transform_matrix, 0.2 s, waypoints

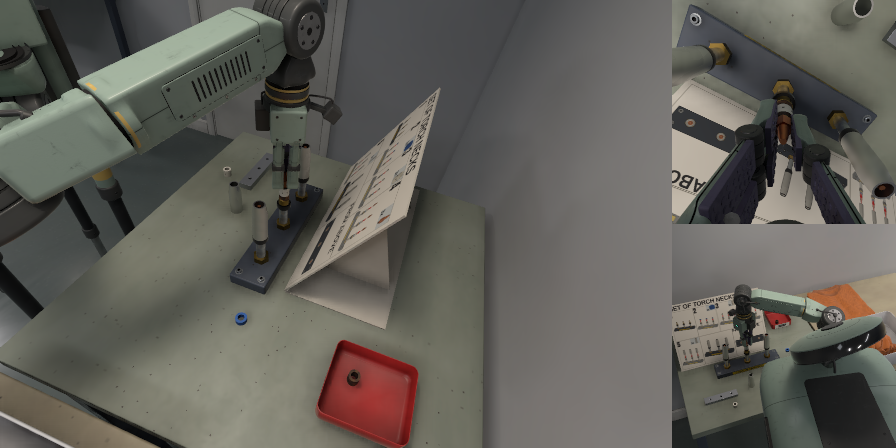R 630 197 153, 0 1 -100, -65 76 0, 10. Base. Camera 899 -192 526, -26 65 -71, 86 49 14
matrix: -0.760 -0.650 0.000 0.630 -0.650 0.760 0.005 0.197 -0.003 0.004 -1.000 0.153; gripper: 0.010
base: 0.000 0.000 0.000

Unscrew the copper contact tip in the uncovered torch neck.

matrix: -0.365 -0.931 0.002 0.630 -0.931 0.365 0.002 0.196 -0.002 -0.001 -1.000 0.153; gripper: 0.000
